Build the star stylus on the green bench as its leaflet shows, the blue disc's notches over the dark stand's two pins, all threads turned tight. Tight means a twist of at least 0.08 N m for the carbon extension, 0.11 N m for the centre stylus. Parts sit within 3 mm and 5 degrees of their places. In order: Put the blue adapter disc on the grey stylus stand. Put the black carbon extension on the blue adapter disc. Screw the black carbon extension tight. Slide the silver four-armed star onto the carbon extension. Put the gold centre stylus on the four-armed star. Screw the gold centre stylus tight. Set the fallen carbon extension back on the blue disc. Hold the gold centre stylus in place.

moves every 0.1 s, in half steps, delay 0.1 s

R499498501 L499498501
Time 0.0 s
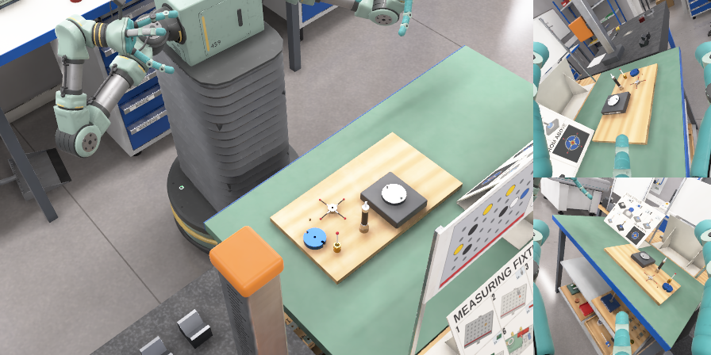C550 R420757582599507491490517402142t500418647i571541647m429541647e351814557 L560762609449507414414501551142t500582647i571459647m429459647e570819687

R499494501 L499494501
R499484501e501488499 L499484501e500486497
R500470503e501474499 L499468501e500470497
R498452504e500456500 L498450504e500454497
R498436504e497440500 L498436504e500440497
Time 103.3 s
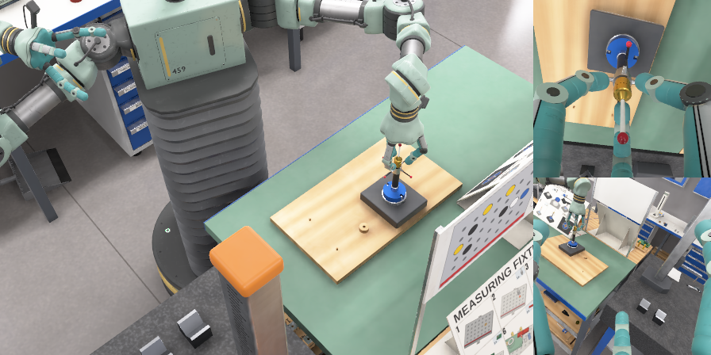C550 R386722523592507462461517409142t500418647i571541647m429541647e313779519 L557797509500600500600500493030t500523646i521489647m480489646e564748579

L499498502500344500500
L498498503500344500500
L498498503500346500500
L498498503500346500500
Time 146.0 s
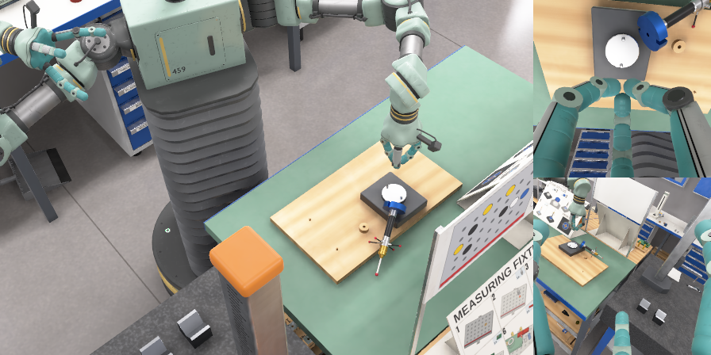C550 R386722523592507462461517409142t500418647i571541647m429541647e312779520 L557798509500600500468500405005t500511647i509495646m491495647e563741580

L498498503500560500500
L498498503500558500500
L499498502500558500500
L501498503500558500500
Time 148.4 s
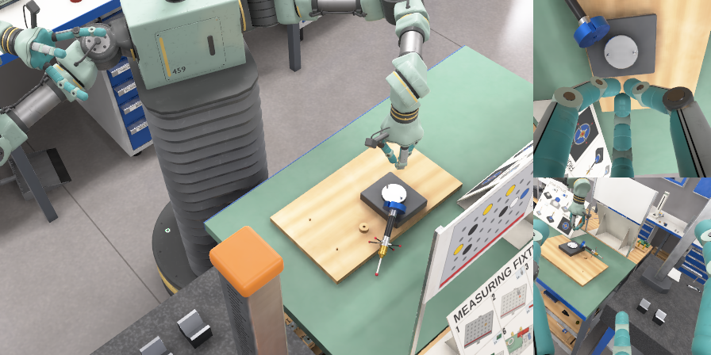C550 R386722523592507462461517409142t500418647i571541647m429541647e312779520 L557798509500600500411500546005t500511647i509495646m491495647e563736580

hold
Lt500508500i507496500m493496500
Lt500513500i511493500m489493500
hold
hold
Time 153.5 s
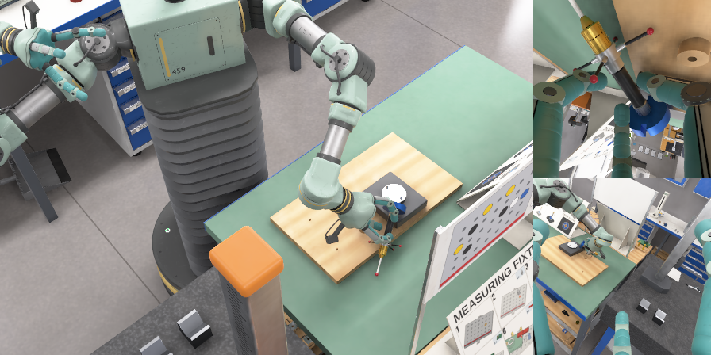C550 R386722523592507462461517409142t500418647i571541647m429541647e312779520 L549826482568574506434557549035t500525647i522487646m478487647e529749537

L513510505
L511508504
L510506503
hold
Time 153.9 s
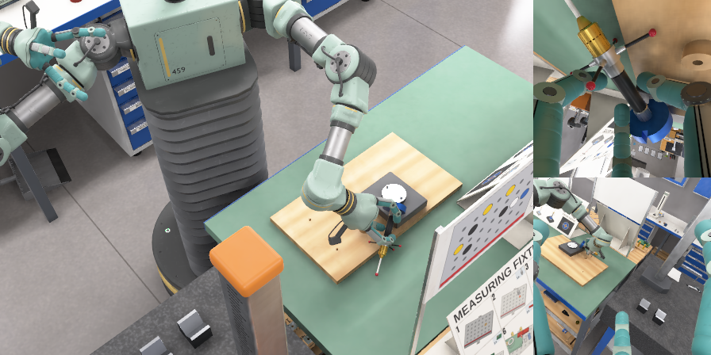C550 R386722523592507462461517409142t500418647i571541647m429541647e312779520 L550828482568574506434557549035t500525647i522487646m478487647e530750538

hold
hold
Lt500495500i497502500m504502500
Lt500487500i490506500m511506500
Lt500487500m511506500
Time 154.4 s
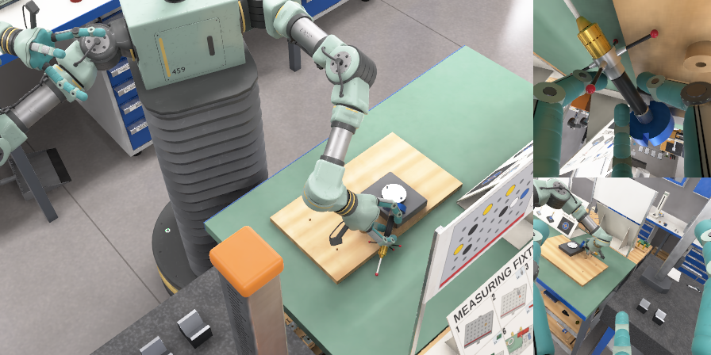C550 R386722523592507462461517409142t500418647i571541647m429541647e312779520 L551828482568574506434557549033t500524647i522487646m479487647e530750538

Lt500499500i490506500m507504500
Lt500496496i496503497m504504496
Lt500490493i492506493m509508492
Lt500484492i490508491m512509491
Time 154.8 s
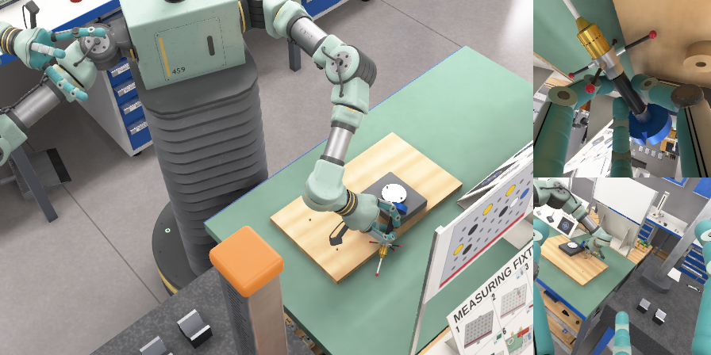C550 R386722523592507462461517409142t500418647i571541647m429541647e312779520 L551828482568574506434557549018t500519648i513491647m487491647e530750538

Lt500485493m509509493
Li494508496m508509495
Lt500486494i495509496m506510495
hold
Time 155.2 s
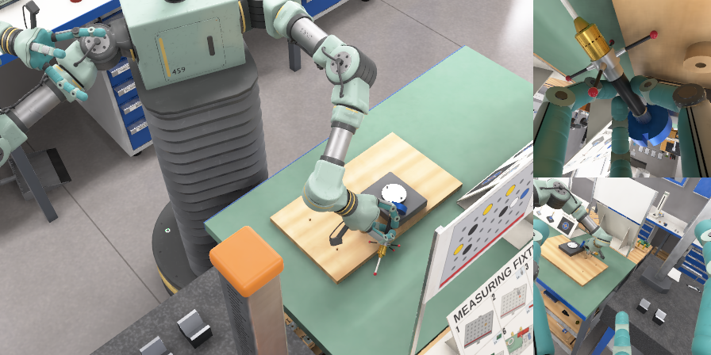C550 R386722523592507462461517409142t500418647i571541647m429541647e312779520 L551828482567574506434557549013t500518646i510492643m491491644e530750538

hold
L501492503i496510496m505511495
L501484503
L501478503
L503472504t500485493i497509497m504511496
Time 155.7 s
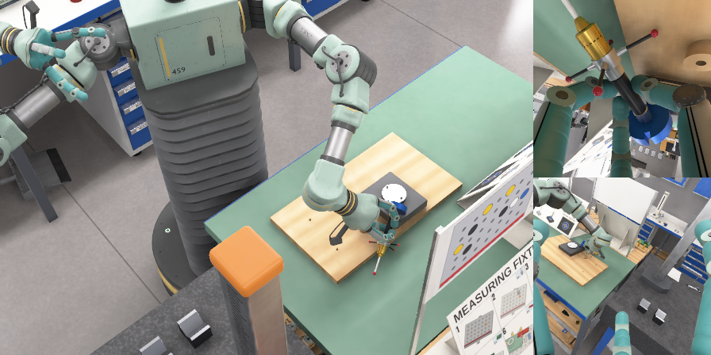C550 R386722523592507462461517409142t500418647i571541647m429541647e312779520 L551827482567574506434557549013t500519647i510493644m490493644e530749538

L502466505
L500460504
L500456504i491506495m510507494
L501456503
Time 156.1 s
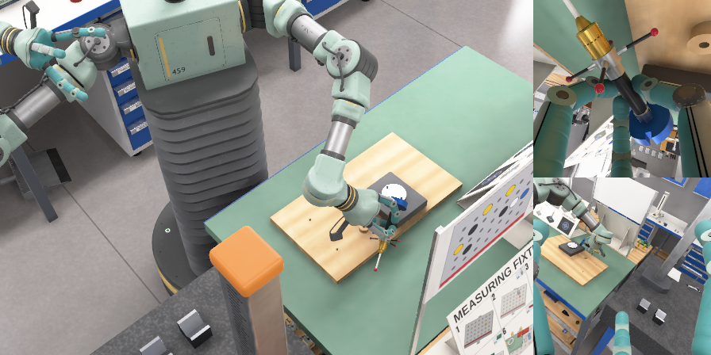C550 R386722523592507462461517409142t500418647i571541647m429541647e312779520 L551823482568574506434557549013t500519647i510493644m490493644e530747538

L501466503
L501478503
hold
hold
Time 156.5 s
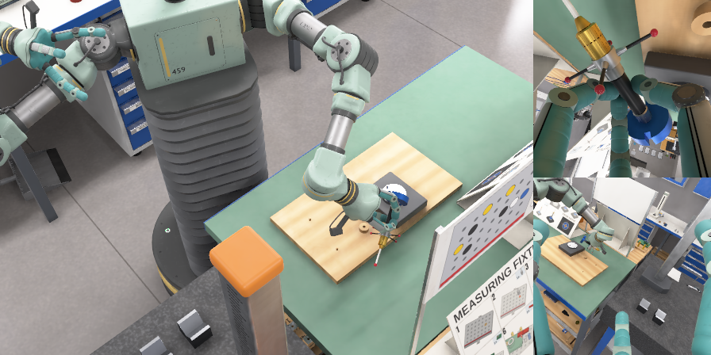C550 R386722523592507462461517409142t500418647i571541647m429541647e312779520 L551818482568574506434557549010t500518647i508492643m493492643e530743539

hold
L500490504499504506500
L498484503498510512500
L497474505495518522500e547488535
L496466507492524530500
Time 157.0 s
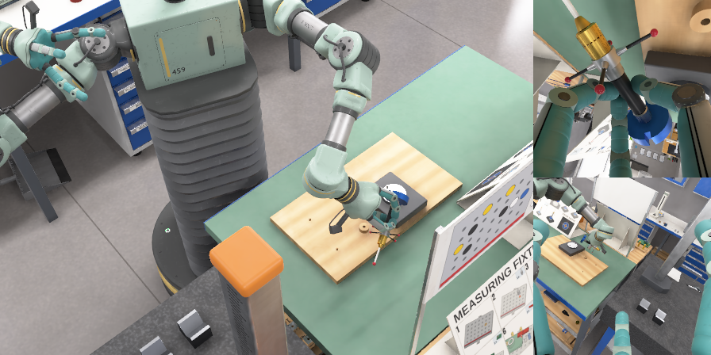C550 R386722523592507462461518409142t500418647i571541647m429541647e312779520 L550818482565576504434555551010t500518647i508492643m493492643e532742540

L493462508489526535500
L493462508487528539500
L493466508487528541500
L494470506484528541500
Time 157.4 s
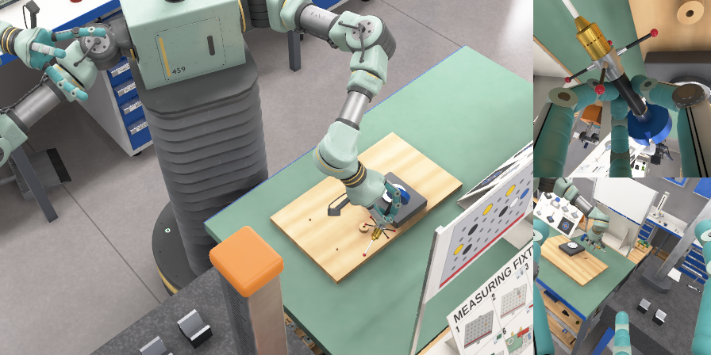C550 R386722523592507462461517409142t500418647i571541647m429541647e312779519 L549813482551586492432546557010t500518647i508492643m493492643e541739548

L494474506481526542500
L494480506481524542500
L493486508480520544500
L494488506480518544500
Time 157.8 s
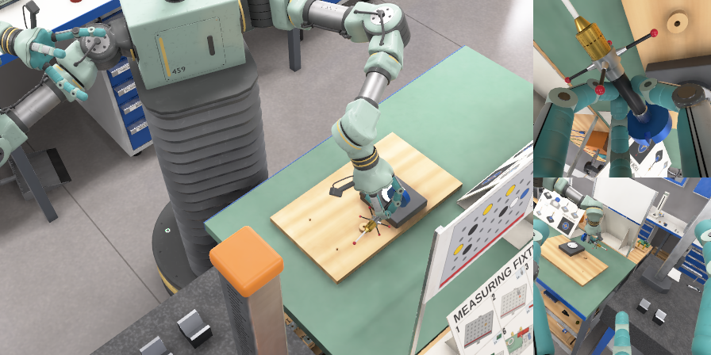C550 R386722523592507462461517409142t500418647i571541647m429541647e313779519 L547810482530593478431536563010t500518647i508492643m493492643e551740559

L494488506479516546500
L494488506477514545500
L496488507476512546500
L495490509475510545500
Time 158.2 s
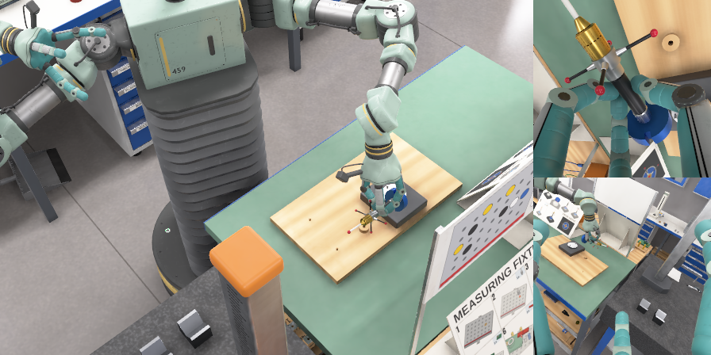C550 R386722523592507462461517409142t500418647i571541647m429541647e313779519 L546809482506594467429527565010t500518647i507492643m493492643e559745569

L495490509475508545500
L495490509475506545500
L495490509475504545500
L495492509476502546500
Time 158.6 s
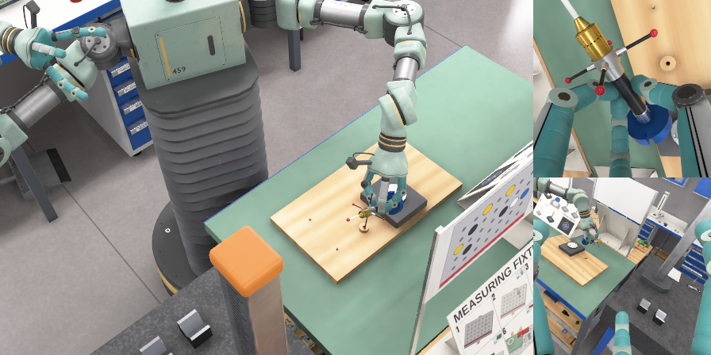C550 R386722523592507462461517409142t500418647i571541647m429541647e313779519 L544808483482588456426518565010t500518647i507492643m493492643e564752578

L497492510476498546500
L497492510476496546500
L497492510475494545500
L496492511475492545500
